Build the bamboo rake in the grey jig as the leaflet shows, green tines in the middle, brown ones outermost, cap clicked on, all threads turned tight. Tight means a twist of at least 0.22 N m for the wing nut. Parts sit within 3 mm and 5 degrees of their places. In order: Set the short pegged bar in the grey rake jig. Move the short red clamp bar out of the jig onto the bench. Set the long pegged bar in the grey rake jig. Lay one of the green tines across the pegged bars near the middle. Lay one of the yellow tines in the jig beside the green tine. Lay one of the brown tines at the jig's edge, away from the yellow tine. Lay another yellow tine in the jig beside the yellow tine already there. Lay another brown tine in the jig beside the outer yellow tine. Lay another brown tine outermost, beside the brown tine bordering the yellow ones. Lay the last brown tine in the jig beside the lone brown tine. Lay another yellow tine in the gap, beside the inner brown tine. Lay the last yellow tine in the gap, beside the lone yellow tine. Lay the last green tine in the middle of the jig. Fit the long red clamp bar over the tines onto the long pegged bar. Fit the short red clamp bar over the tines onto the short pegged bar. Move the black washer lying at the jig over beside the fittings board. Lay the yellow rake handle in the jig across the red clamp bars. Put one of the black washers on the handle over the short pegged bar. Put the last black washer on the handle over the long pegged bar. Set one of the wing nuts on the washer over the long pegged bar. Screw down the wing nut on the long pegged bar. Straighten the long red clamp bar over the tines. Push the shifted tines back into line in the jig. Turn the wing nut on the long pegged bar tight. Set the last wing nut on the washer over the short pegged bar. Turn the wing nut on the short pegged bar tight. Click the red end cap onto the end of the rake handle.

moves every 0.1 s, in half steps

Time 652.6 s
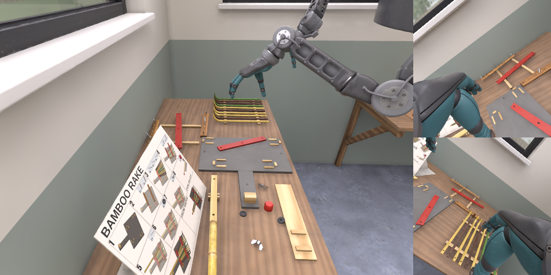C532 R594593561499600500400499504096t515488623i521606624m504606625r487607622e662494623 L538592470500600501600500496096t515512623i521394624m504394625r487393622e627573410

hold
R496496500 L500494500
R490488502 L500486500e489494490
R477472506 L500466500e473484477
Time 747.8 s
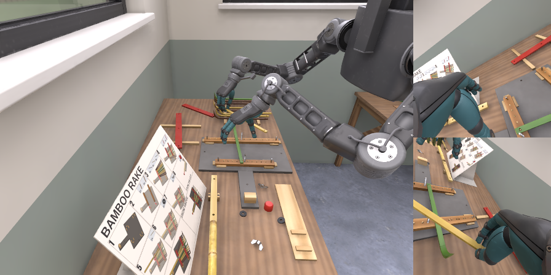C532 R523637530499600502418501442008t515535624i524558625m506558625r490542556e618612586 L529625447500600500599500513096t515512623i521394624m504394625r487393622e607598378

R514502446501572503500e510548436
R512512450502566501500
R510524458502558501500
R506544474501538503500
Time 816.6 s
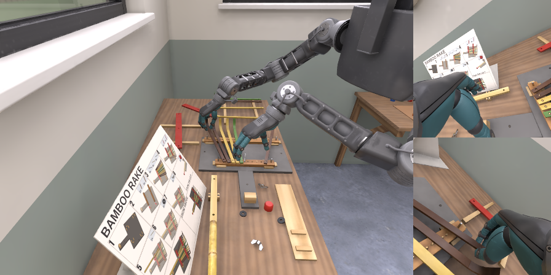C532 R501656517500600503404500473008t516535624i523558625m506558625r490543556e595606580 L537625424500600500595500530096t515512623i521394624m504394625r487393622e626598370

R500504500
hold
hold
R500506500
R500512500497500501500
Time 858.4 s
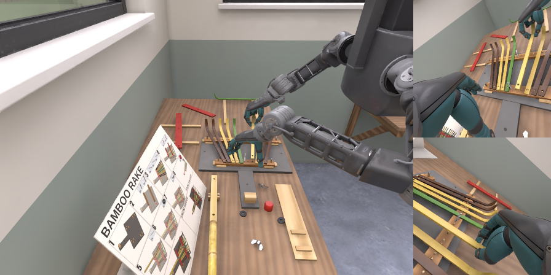C532 R556650516500600503401499516008t515535624i524558625m506558625r490542556e622624589 L534635429499600501568501427096t515512623i521394624m504394625r487393622e617593349

R500508500501500498500
R498516499
R498522499502498496500
R498524499
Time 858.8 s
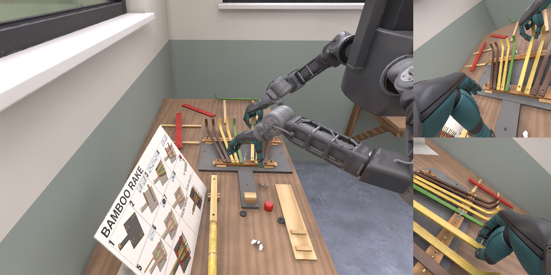C532 R555653516501600504401500516008t515535624i524558625m506558625r490542556e623625588 L535635429499600501568501427096t515512623i521394624m504394625r487393622e617593349

R500522500
R500518500e500498504
Re498496504
hold
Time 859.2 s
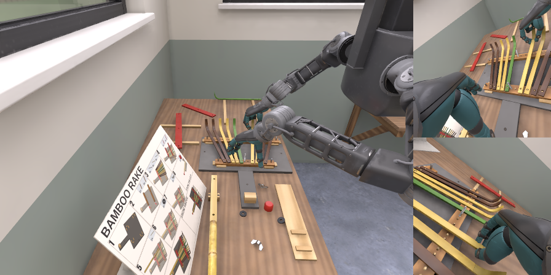C532 R555656516502600504401501515008t515535624i524558625m506558625r490542556e623625589 L535635429499600501568501427096t515512623i521394624m504394625r487393622e617594349

hold
hold
R500506500498500499500
R500512500496500500500
R501514503
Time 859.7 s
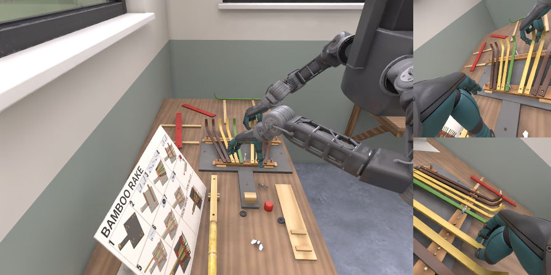C532 R555658516502600502401501515008t515535624i524558625m506558625r490542556e624625589 L534635429499600501568501427096t515512623i521394624m504394625r487393622e617594349

R501512503496500500500t501511496i498494498m500494497r500501500
R500508500t500504499i499498499m500498499
Rt500499500i500501500m500501500r500499500
Rt500497500i501503500m500503500r500499500
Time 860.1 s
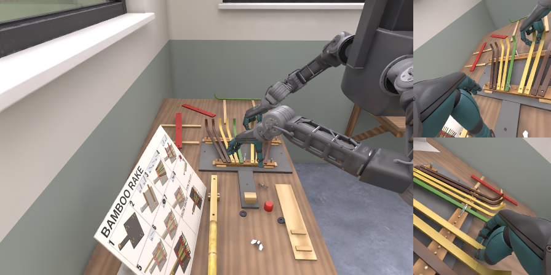C532 R555659516502600501401502515011t515533624i524560625m506560626r490542556e625625590 L535635429499600501568501427096t515512623i521394624m504394625r487393622e617594349

R500500500t500497500i501503500m500503500
hold
Ri500501500m500502500r500499503
Rr500499505
